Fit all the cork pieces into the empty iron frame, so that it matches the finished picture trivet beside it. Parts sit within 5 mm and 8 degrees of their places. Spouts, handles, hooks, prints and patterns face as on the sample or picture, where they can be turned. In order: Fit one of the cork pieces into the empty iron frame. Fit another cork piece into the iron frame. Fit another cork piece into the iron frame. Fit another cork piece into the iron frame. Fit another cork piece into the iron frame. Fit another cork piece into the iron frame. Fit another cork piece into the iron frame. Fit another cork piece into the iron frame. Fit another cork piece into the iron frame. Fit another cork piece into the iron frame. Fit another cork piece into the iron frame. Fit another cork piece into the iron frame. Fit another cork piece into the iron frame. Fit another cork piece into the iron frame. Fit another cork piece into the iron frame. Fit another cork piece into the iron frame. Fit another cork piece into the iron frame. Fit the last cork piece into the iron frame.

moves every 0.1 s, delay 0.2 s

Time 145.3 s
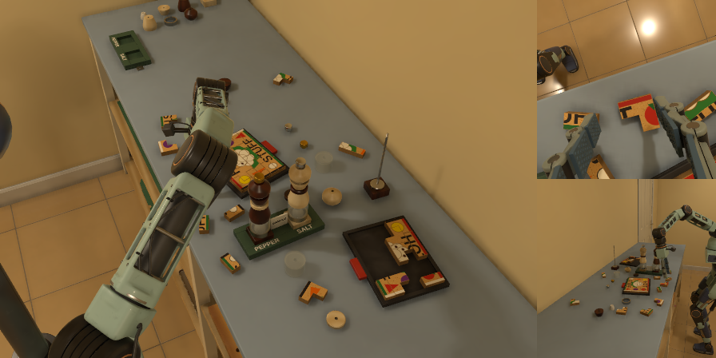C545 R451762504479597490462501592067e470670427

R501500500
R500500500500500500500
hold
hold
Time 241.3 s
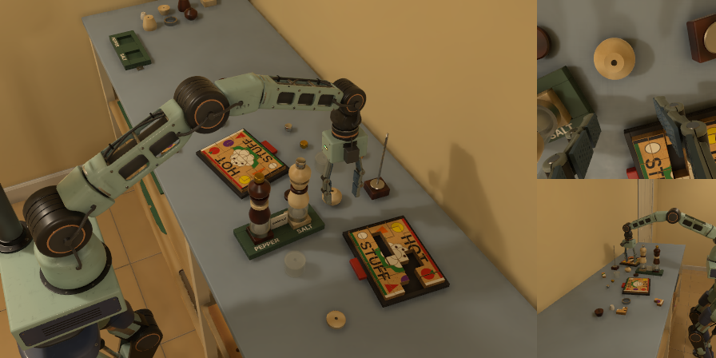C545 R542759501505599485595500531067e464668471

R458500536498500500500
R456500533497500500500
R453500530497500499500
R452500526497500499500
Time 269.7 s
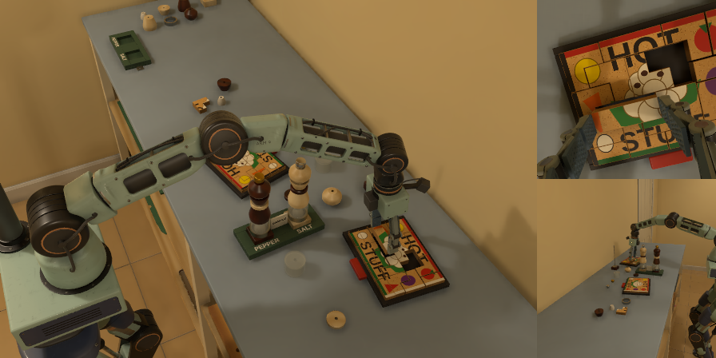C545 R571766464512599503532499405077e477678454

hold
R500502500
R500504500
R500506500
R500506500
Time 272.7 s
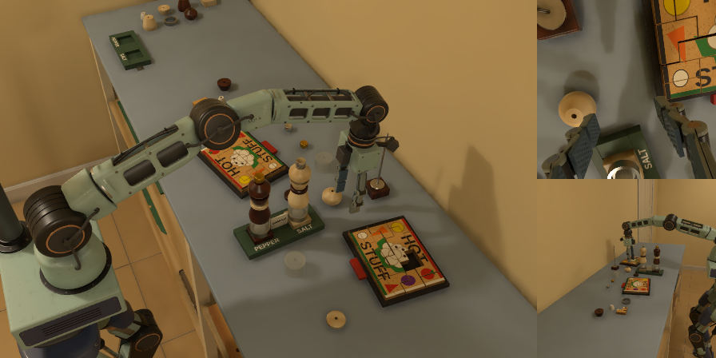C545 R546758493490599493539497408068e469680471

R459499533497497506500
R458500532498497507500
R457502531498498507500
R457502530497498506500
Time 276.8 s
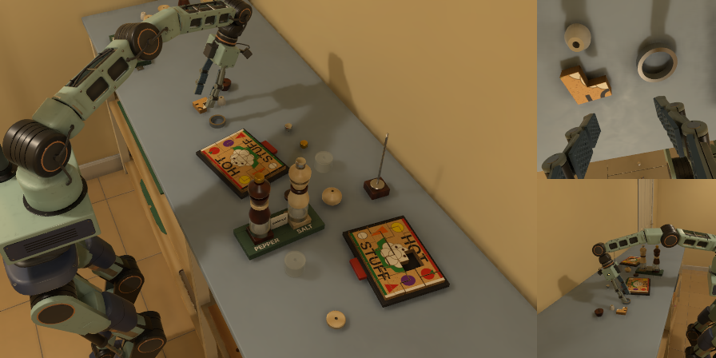C545 R449762601462589476553499415068e417685554

B500515500
B500511499
B500506499
hold
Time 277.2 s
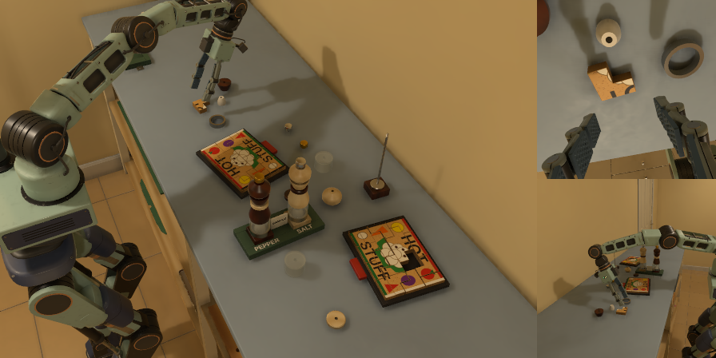C545 R446762608462589476553499415068e414685560

hold
hold
hold
R498507501500499500500
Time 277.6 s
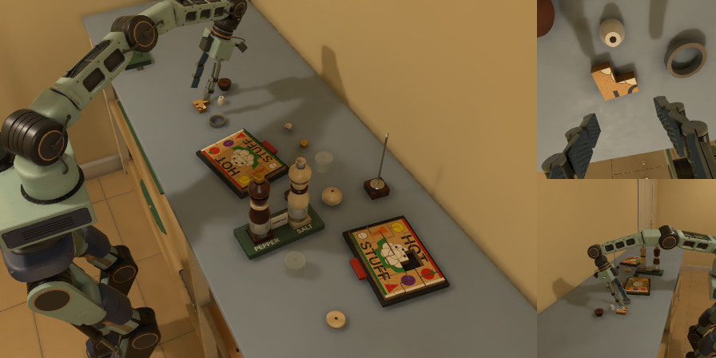C545 R446762608462589476553499415068e414685560

R497514501
R497521501500498500500
R498522501
R499519501
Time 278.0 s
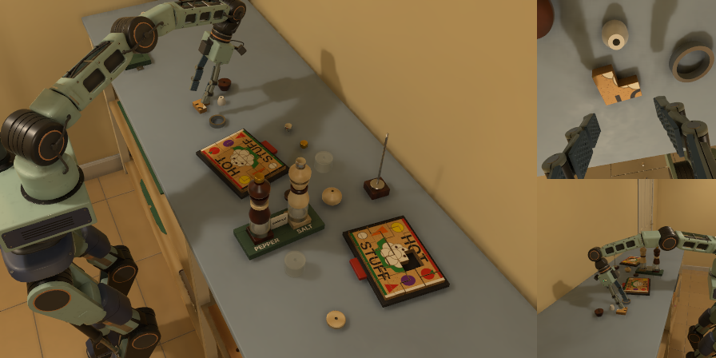C545 R445767608462589475554499416068e414687561

R500513501
hold
R500502500
R500500500500500500479
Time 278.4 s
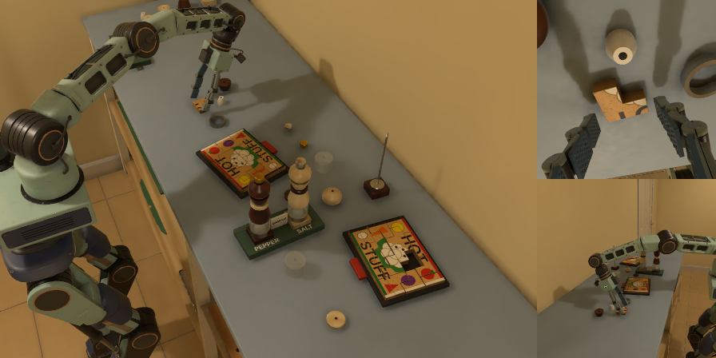C545 R445773608463589475555499416068e414691562

hold
hold
hold
hold
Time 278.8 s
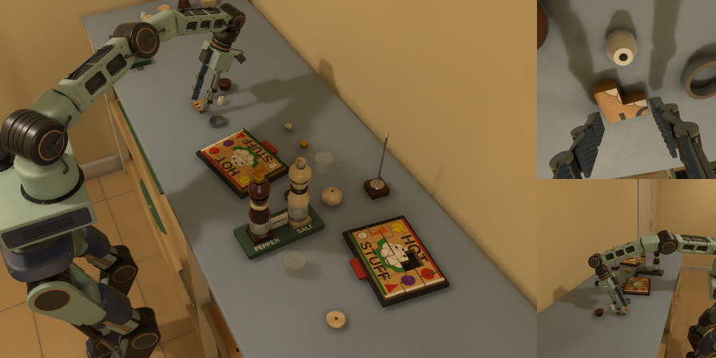C545 R445773608463589475555499416051e414691562

hold
R500500500500500500495
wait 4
R500492500
R500483499500501499500
R502473497499505497500
R505468495497509495500
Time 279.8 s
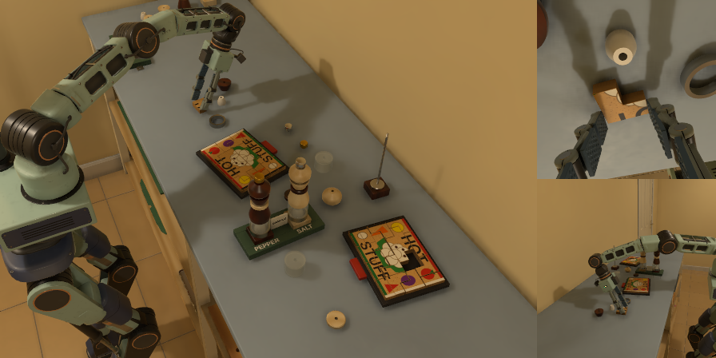C545 R445771608463589475555499416051e414688562

R508472492496513493500
R510480490496515492500
R515484485496516492500
R521486480496517492500
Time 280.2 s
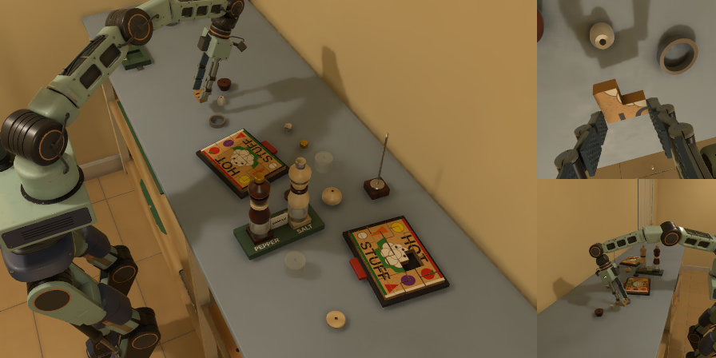C545 R448759606467591477541492409051e410676560

R525490476497517492500
R527494474497517491500
R527497474497517491500e498487494
R527499475497517492500e499491495
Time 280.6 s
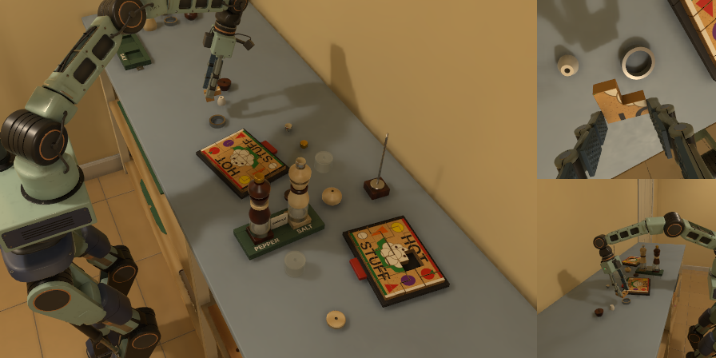C545 R457754597472594480515484402051e410667556

R527500475497518492500
R528500474498518492500
R527500474499517492500
R527499474499517492500
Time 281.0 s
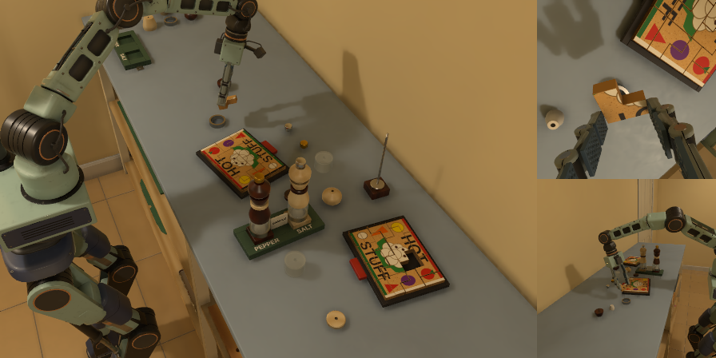C545 R469754586479596483487480403051e410664553

R527500475499518492500
R526500475499518493500
R527500474499518493500
R527499475500518493500
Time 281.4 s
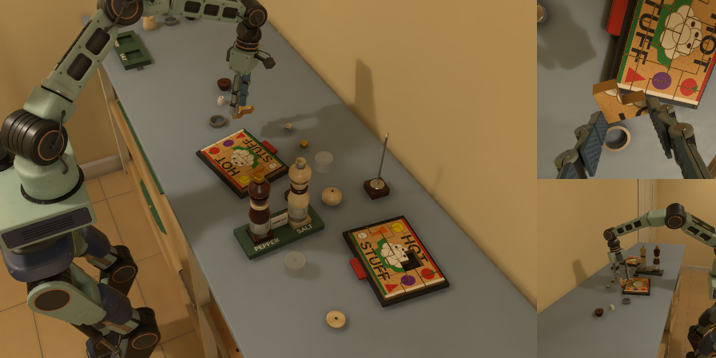C545 R480753574486598486459482411051e412661550

R526500475500518493500
R527500474501518493500e506501495
R527501474501518493500
R526503474501518493500
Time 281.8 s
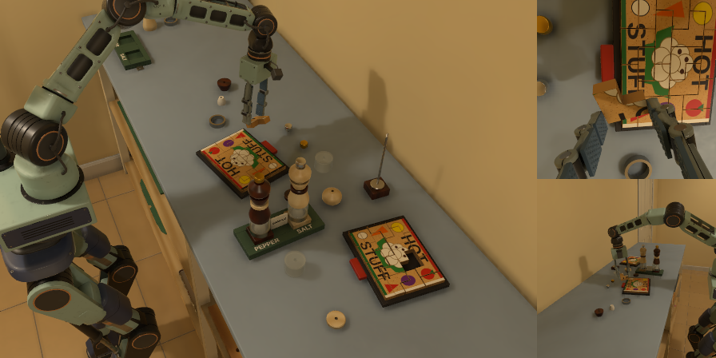C545 R492753563493599489435487425051e416660547

R526506475501518494500
R524509478502517494500
R519511482502514495500
R513510488501510496500
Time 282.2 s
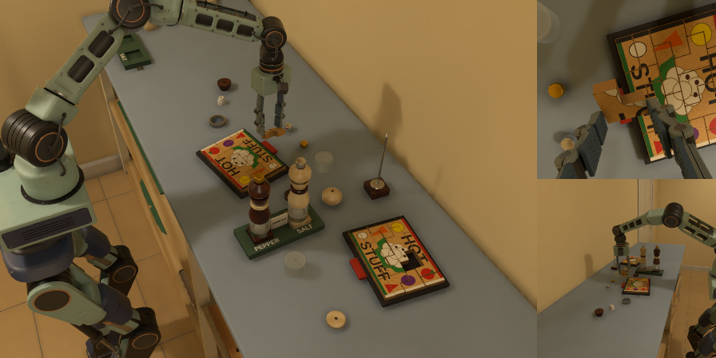C545 R503755552499600492416495446051e420662544

R507507493500505498500
hold
hold
hold
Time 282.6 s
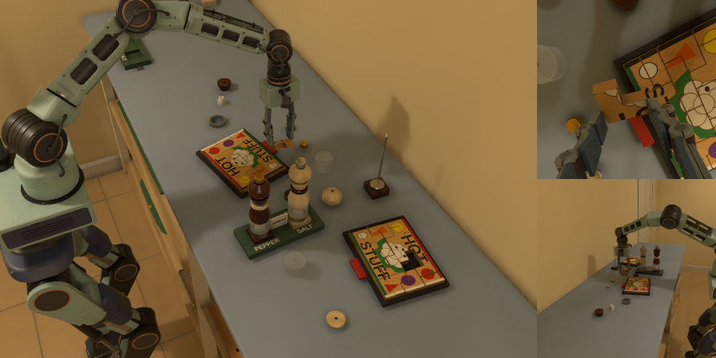C545 R508759547503600494410500456051e422663543

hold
hold
B500496500
B500491500
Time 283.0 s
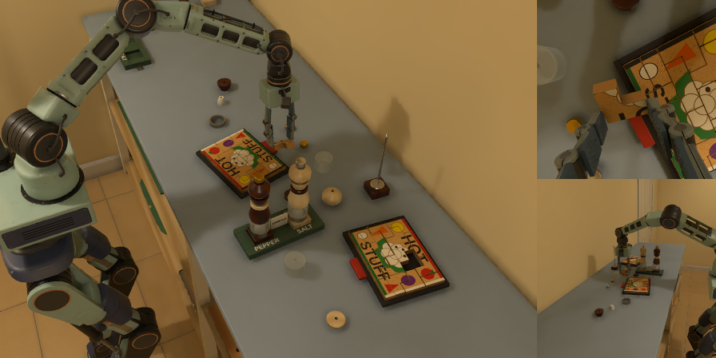C545 R508759547503600494410500456051e422663543

B500484500
R500500500501500500500 B500478500
B500474499
B500470499
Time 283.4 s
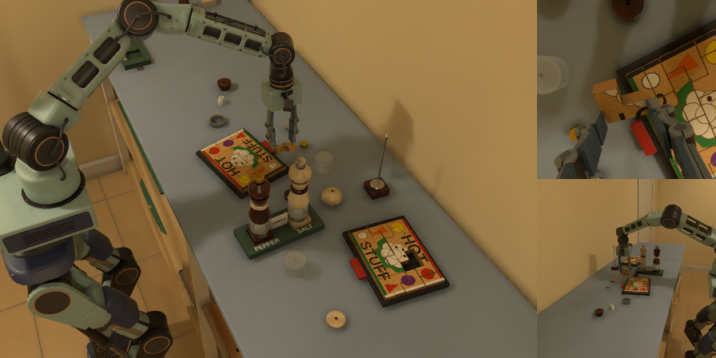C545 R510759542503600494410500456051e424663538

B500467500
B500465500
B499465499
B499467499
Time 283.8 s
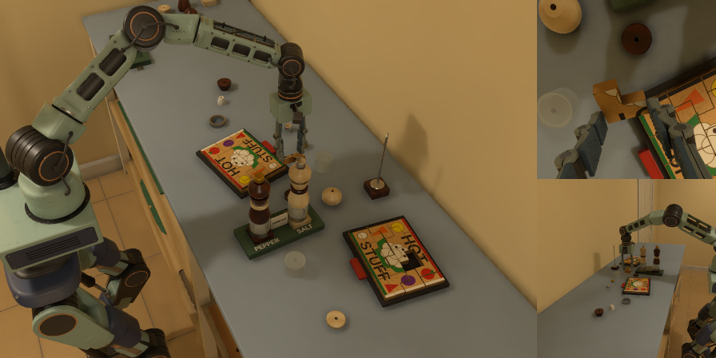C545 R516759529503600495410500456051e430663525

B500469500
B500473500
R500500500 B500476500
B500482500
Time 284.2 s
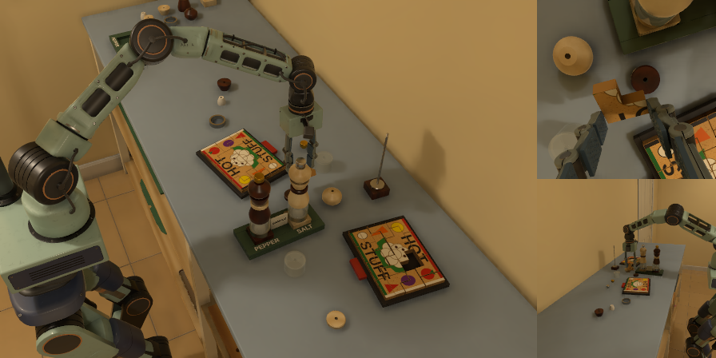C545 R522759517503600495410500456051e436663512

B500488500
hold
hold
hold
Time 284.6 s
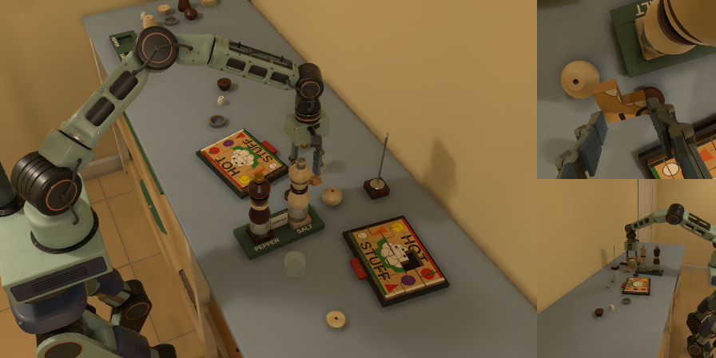C545 R525759511503600495410500456051e439663507

hold
hold
hold
hold
R507497498501504499500
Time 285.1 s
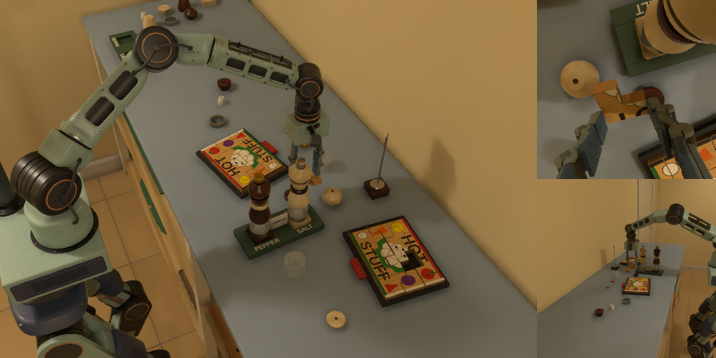C545 R524759512503600494410500456051e438663508

R516495495502509499500
R524493491503513498500
R528492489504516498500
R529492487505518497500
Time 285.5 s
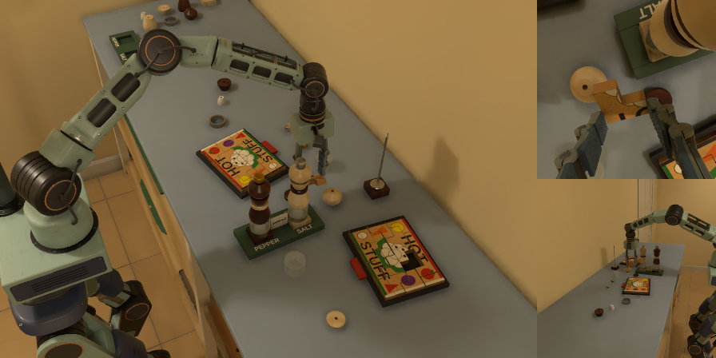C545 R530757509504600496406503467051e442665505

R529494484506518497500
R528496482506518496500
R527497480506518496500
R526498479505518497500
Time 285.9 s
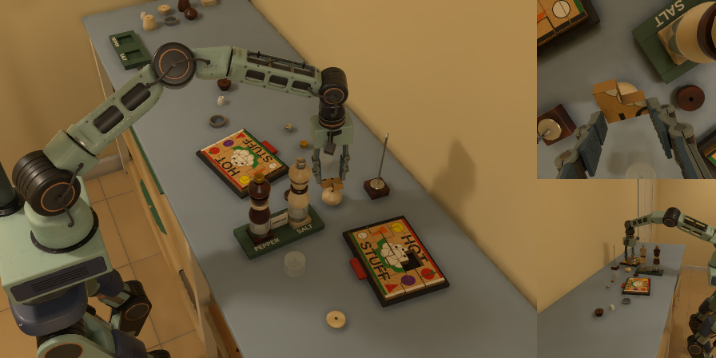C545 R543754503508600503401508494051e450669498

R525499477505518497500
R524501476506518497500
R523501476506518496500
R523502475506518496500
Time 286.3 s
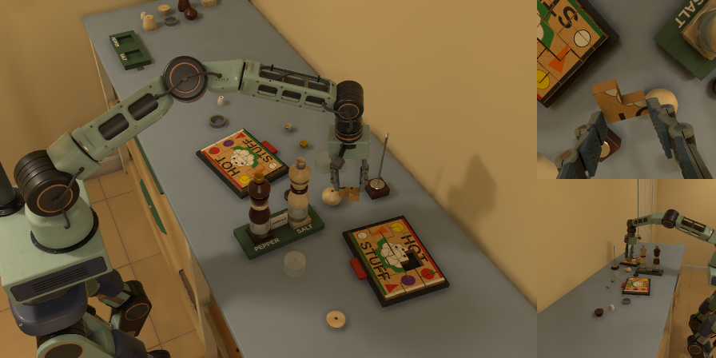C545 R553754493513599508403511522051e457672490

R522503475506517497500
R522504474506517497500
R522504474506518497500
R521505474506518497500e509511486
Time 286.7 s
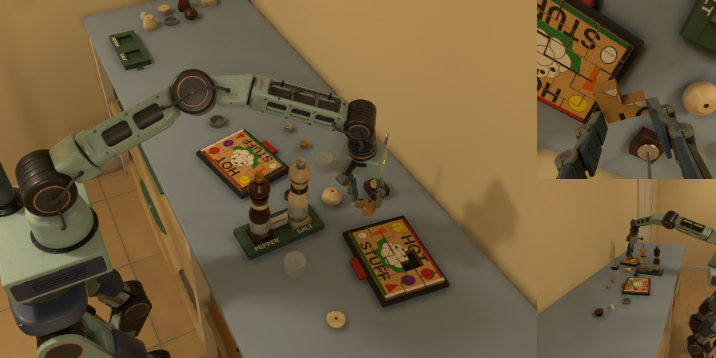C545 R564755481521597513414512550051e462675482

R521505474506518496500
R521506475506517496500
R521507475506517496500
R521508474507517496500
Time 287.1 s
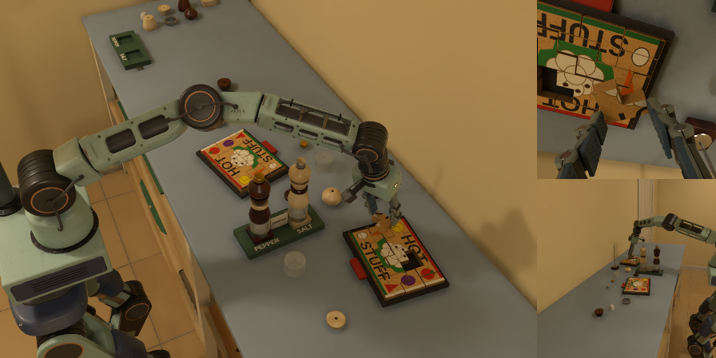C545 R572757471529595514429511570051e466680476

R520509474507517497500
R520509475507517497500
R519510476506517497500
R515509480505514497500
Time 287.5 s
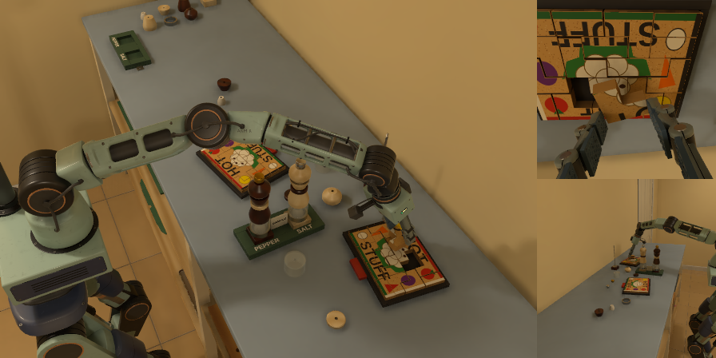C545 R581761460537592516450505586051e470686467

R511508485504510497500
R508505490503507498500
R506504493502505499500
hold
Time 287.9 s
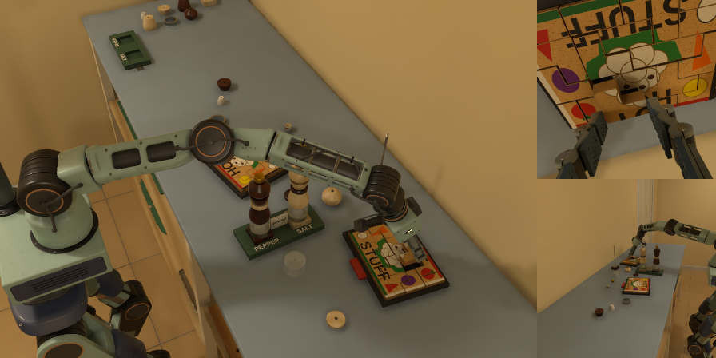C545 R586765452543589515466501594051e471690462

R500500499500501500500
hold
hold
hold
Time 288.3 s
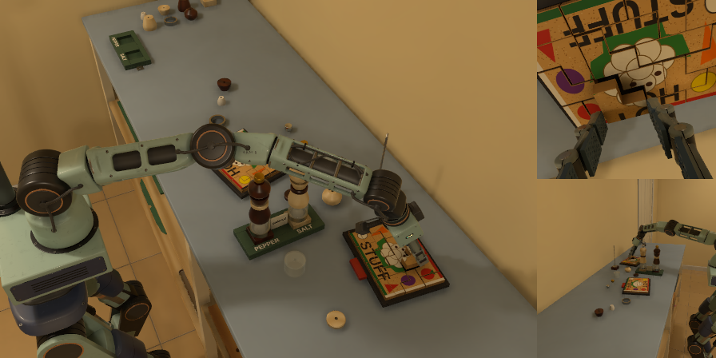C545 R587765452543589514468500595051e471690461

hold
R500500501
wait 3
R500503501
R500505502
R501505502
hold
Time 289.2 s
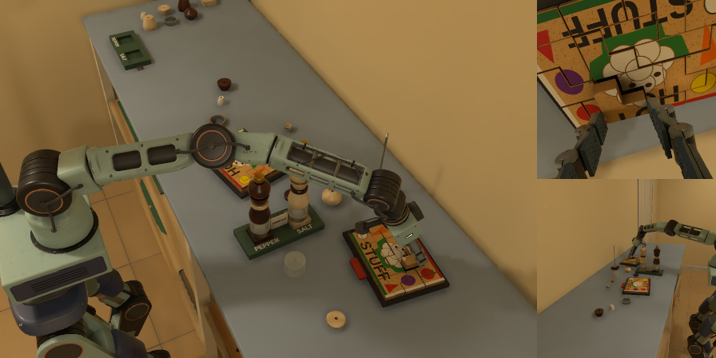C545 R587766452543589515467500595051e472691461

hold
hold
hold
R500502500
R500504500
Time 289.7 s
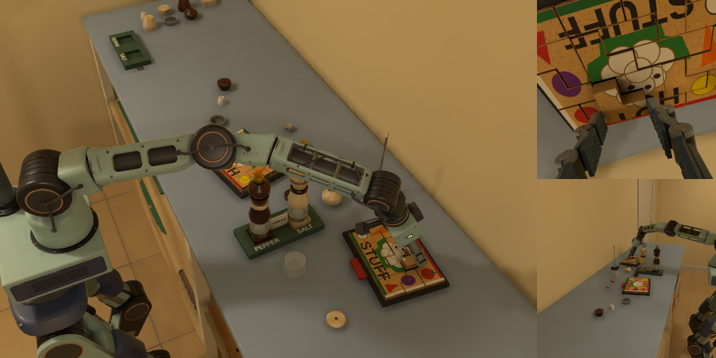C545 R587767453543589515467500595051e472692461

R500506499
R500506498
R500505499
R500504500
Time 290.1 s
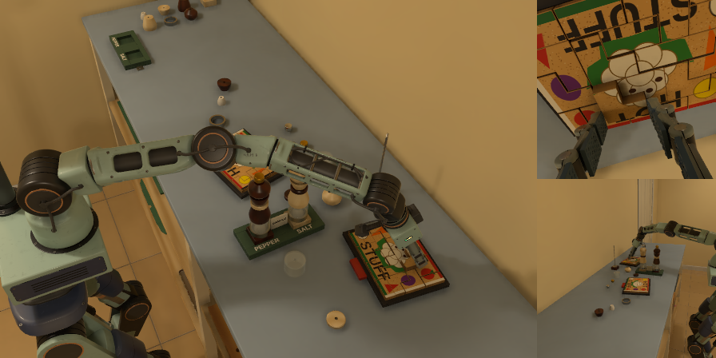C545 R587769452543589515467500595051e472693461

hold
hold
hold
R500500500500500500510
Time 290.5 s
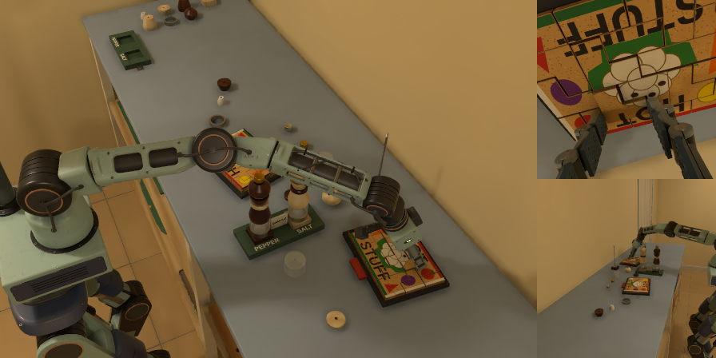C545 R587770452543589515467500595051e472693461

R500500500500500500505
hold
hold
R500497500
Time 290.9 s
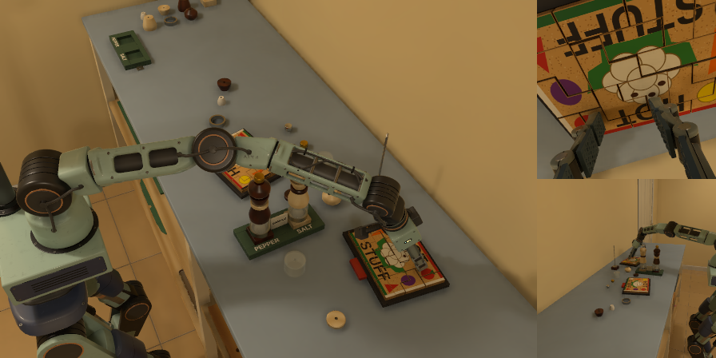C545 R587770452543589515468500595056e472693461

R500492500
R499484500
R498475500499500501500
R491470498499500502500
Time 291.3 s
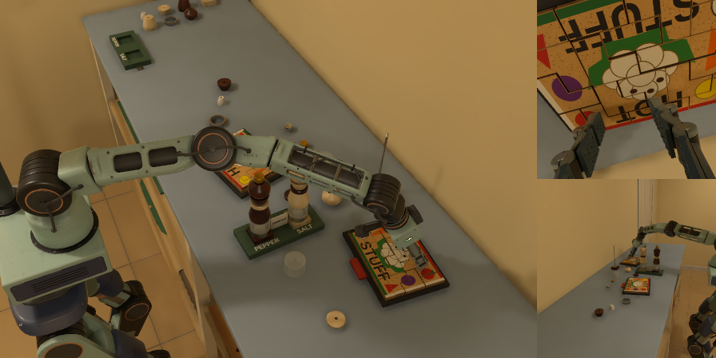C545 R587766452543589515468500595056e472691461

R478468496499500504500e490470516
R468471494499500505540
R465475495498500504540
R469479495499500504540
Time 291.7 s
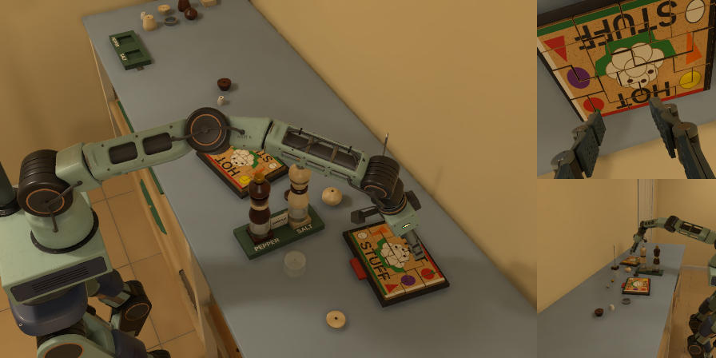C545 R579753451539591513467500595058e468679467

R480482497499500503532
R491488498499500503500
R497495499
hold
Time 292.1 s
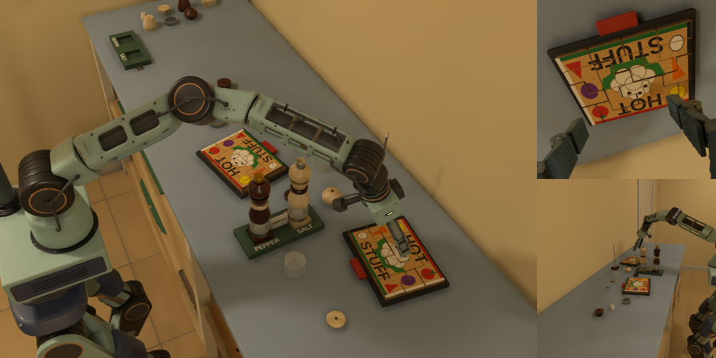C545 R569745449536593512468501595100e463669471

hold
hold
hold
hold
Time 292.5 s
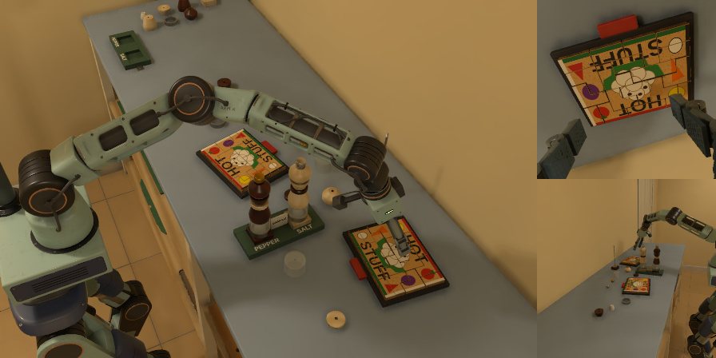C545 R569745449535593511468500595100e463669471

hold
hold
hold
hold
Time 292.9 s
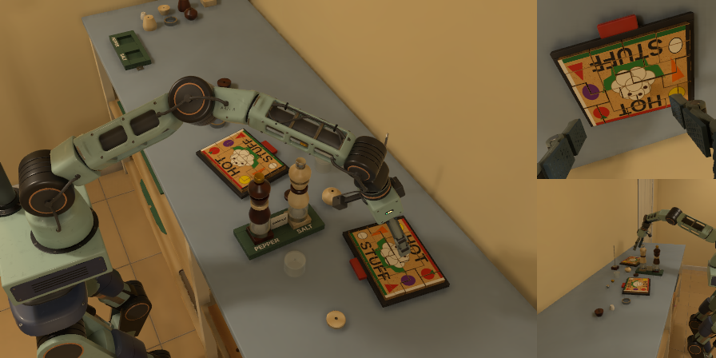C545 R569745449535593511468500595100e463669471

hold
hold
hold
hold
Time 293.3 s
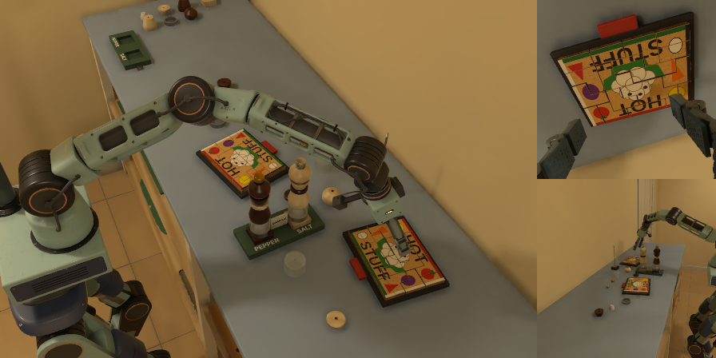C545 R569745449535593512468500595100e463669471

done
